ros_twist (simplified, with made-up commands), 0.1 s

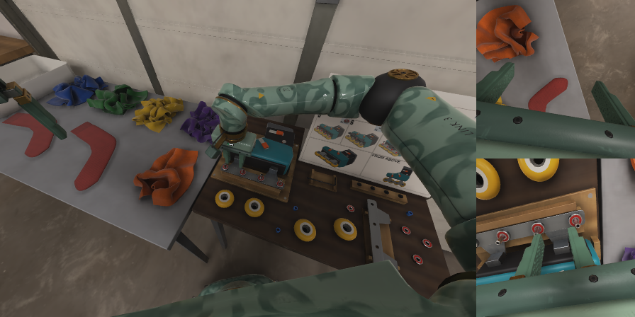R 472 -50 887, 1 -1 -100, 50 87 0, 35. L 398 322 1108, 0 0 -100, -45 89 0, 110. Base. Camera 160 -10 1315, 60 -10 -80, -16 -99 0

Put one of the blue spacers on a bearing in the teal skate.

right_twist: {linear: {x: -0.115, y: -0.258, z: -0.012}, angular: {x: 0.00, y: 0.00, z: 0.00}}
right_gripper: {position: 0.035}
left_twist: {linear: {x: 0.000, y: 0.000, z: 0.000}, angular: {x: 0.00, y: 0.00, z: 0.00}}
left_gripper: {position: 0.110}
cmd_vel: {linear: {x: 0.000, y: 0.000}, angular: {z: 0.00}}
